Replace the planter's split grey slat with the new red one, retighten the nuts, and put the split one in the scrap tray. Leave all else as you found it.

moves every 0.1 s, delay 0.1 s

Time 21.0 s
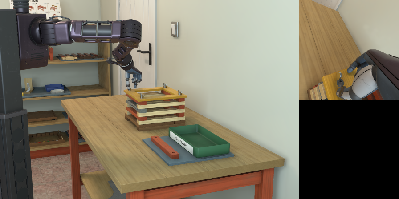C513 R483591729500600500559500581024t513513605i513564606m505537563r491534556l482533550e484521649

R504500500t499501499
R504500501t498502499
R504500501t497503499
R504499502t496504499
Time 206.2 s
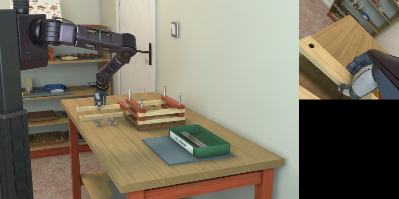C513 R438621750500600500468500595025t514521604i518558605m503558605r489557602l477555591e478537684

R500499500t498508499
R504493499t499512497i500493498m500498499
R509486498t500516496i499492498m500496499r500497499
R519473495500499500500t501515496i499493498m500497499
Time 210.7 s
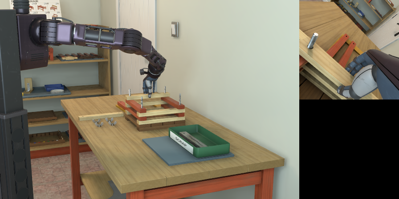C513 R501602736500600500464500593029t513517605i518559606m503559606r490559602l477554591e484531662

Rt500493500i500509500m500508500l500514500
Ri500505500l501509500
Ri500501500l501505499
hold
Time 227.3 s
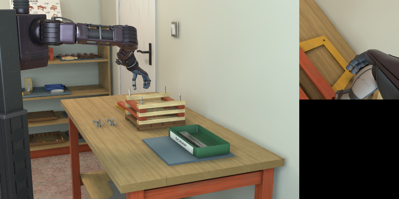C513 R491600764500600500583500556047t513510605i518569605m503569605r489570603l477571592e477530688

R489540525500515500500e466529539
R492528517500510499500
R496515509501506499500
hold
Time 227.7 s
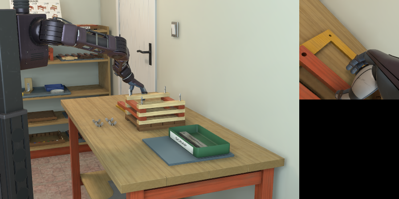C513 R487617774499600499592501539047t513510605i518569605m503569605r489570603l477571592e465542704

R500501500
hold
hold
hold
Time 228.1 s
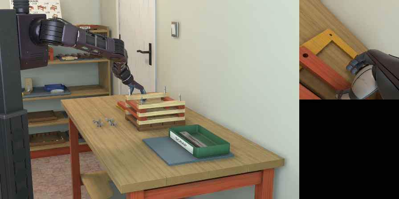C513 R487618775500600500593500536047t513510605i518569605m503569605r489570603l477571592e464543705

hold
R499499499
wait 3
R499503499
R498507499
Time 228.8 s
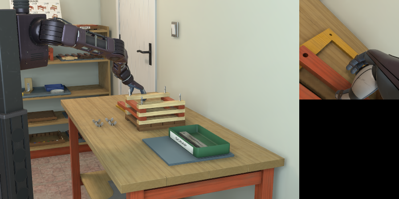C513 R487618775500600500593500536047t513510605i518569605m503569605r489570603l477571592e464543705

R498512500
R498513500t500507500i500494500m500494500r500494500l500495500
R499513500t500504500i500496500m500496500l500494500
R499511499t500513498i500494499m500497499r500494499l500494500
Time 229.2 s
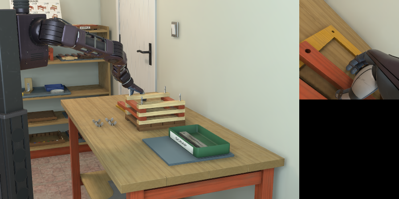C513 R487623775500600500593500536042t513512605i518566605m503566605r489567603l477568592e462546706

R499506500t500504500i500496500m500496500r500495499
Rt500504500i500495500m500495500r500494500l500496500
Rt500502501l500496500
Rt500503500i500496500m500495500r500496500l500496500
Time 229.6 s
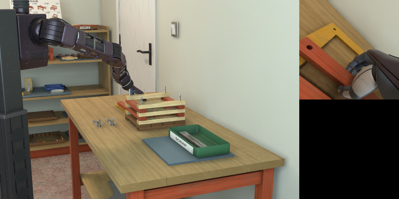C513 R487625775500600500593500537030t513518604i518561605m503561605r489560602l477563592e461548706

Rt500509498i500496499m500498499r500496500l500495500
Rt502524492i500488497m501494498r500496499
Rt504537483i499481493m501491496r500494498
R499496500t504535484
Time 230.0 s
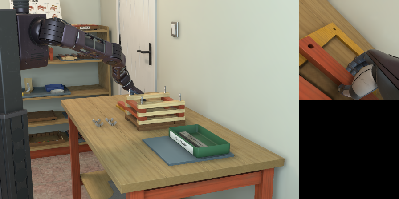C513 R487625775500600500593500537025t513521604i518559605m503559605r489558602l477558592e461548706

R499490500i499480493m500490497l500498500
R499483500t502531486r501495499
R499479500t500528489i501482495m500491498r501496499
R499481499t499524491i501485496m501493498r501497500
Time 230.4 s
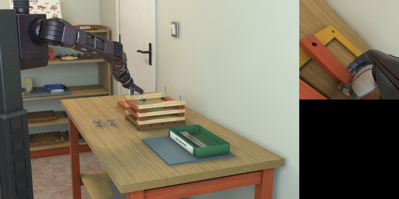C513 R487621775500600500593500537024t515523604i516559605m503558605r489557602l477556592e462547705

Rt498520493i501487497m501494498
Rt497517495i500489498m500495499r500498500
Rt497514496i500490498r500497499
Rt497513496i500491498m500496499
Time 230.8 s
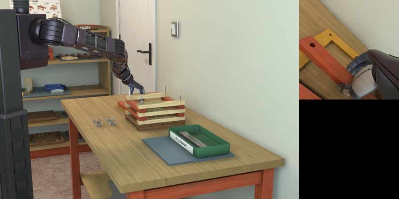C513 R487618775500600500593500536025t514521604i517559605m503559605r489558603l477556592e464544704

R499498500t498511497i500493498m500497499
R500492499t498509498i500494499r501498499e503492500
R500483498t499512497i500493498
R502468497t500519495i500491498m500496499
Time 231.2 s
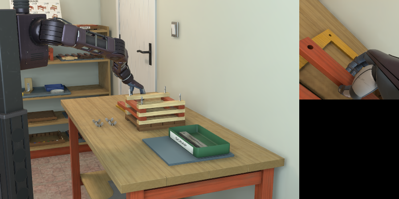C513 R487616775500600500593500536026t512520604i518558605m503558605r490558602l477556592e464543704

R502456496t501521494i500490498
R504445494t501522493i500489497m501494498l500499500
R504444493t501520494e516466486
R508448488499499500500t501518495i499489497e516468482
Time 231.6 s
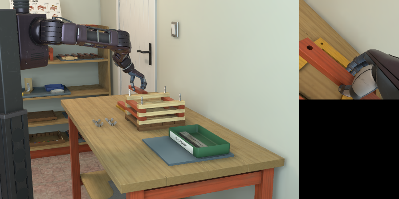C513 R488600773500600501593500536025t512521604i518558605m503559605r490559602l477555592e470534700

R513458482t501517495i499490497m500495498e516475477
R522473471i499491498m500495499e518483469
R531486462t501516496m500496499r500498500e519489461
R536496456500499500500t501515496i500492498e519493455
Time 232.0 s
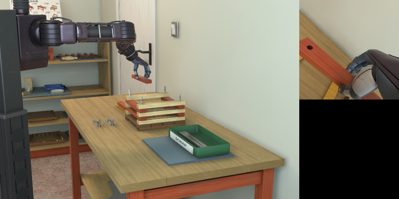C513 R495585765500600500593500537025t512521604i517558605m503558605r490558602l477555592e476524692

R536500454
R536499454501499500500t501514497
R536498454
R536499454500499500500e507498457
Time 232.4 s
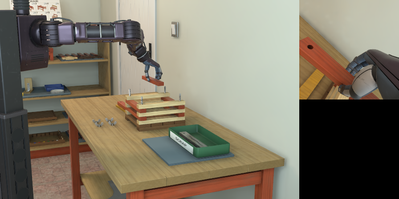C513 R509585747500600501592500538025t513520604i518558605m503559605r490558602l477555592e483522674

R537499454e504496458
R537499454500499500500
R535500456t500513497
R528504464i500493499
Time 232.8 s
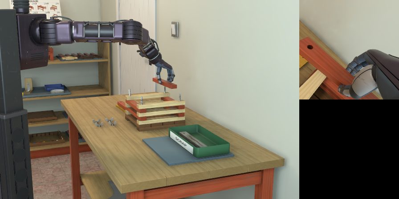C513 R523585729500600501592500540025t513520605i518558605m503558605r490558602l477555592e484521658

R519507475
R510506487t501513497
Rt501512497i500493498
Rt501511497m500497499
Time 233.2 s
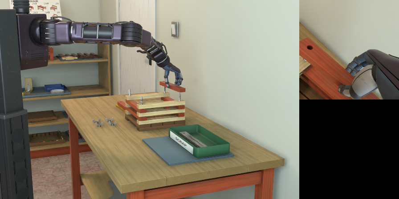C513 R530587720500600501592500540026t513520605i518558606m503558605r490558602l477555592e484523651

Rt500510497i500494498
hold
Rt501515496i500492498m500496499
R499500500500501500500t501521494i499489497m500495498r500497499
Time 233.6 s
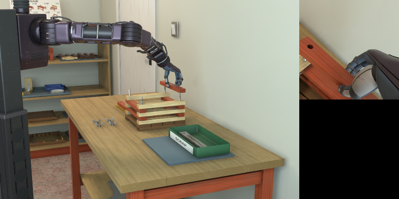C513 R530588720500600501592500540026t513520604i518558605m503558605r490558602l477555592e484523651

R499501500500502500500t502525492i499487497m500493498
R499501500500503500500i499486496
R498502501500503500500
R498503501t501522493i500487496m500494498
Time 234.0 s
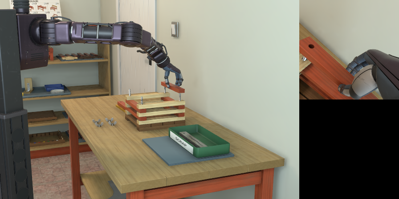C513 R531588720500600501593500537025t514521604i517558605m503558605r490558602l477555592e484523651

R499505500t500519494i500489497m500495498
R499505500t500516496i500490498r500498500
R499504500t500514496i500492498m500496499
Rt500513497r500499500
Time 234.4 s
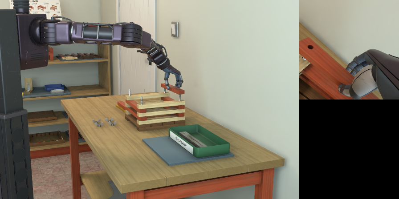C513 R531590721500600501593500536025t513521604i518558605m503558605r490558602l477555592e484524652

Rt500512497i500493498m500497499r500498500
Rt500511497
Rt500512497
R498500500t500515496i499492498m501496499r500497499
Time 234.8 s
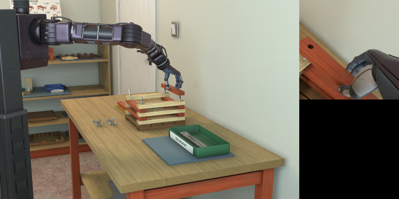C513 R531591721500600501593500536026t513520604i518558605m503558605r490558603l477555592e484524652

R498503500t501519495i499490498m501495499
R498508500t501521494i499489497r500496499
R499512500501499500500i500488497m500494498r500497499
R499514500t501519494i500489497
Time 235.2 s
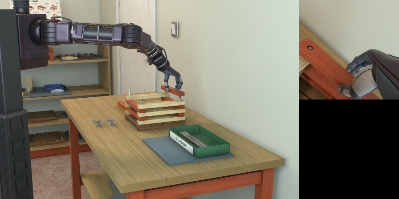C513 R530593721500600501593500536025t513521604i517558605m504558605r489558602l477555592e484525652

R499512499t501518495m500495498
R499508500500500500500t500513497i500492498m500496499r500498500
R499504499t500504499i500497500m500499500r500499500
Rt500499500i500501500m500501500r500501500l500501500
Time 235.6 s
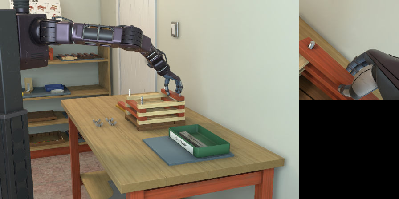C513 R531597721499600501593500537025t513520605i518558605m503558605r489558602l477555592e484527653

Rt500497500i500503500m500503500r500503500l500504500
Rt500496500i500505500m500505500r500506500l500506500
Rt500490500i500511500m500510500r500511500l500512500
Rt500491500i500508500m500508500l500511500
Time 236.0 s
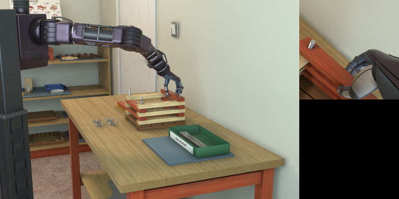C513 R531598720499600502593500537033t513517605i518562606m503562605r489562603l477559592e484527653

Rt500494500l500509500
Rl500505500
hold
Rt500501500
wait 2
R498492500
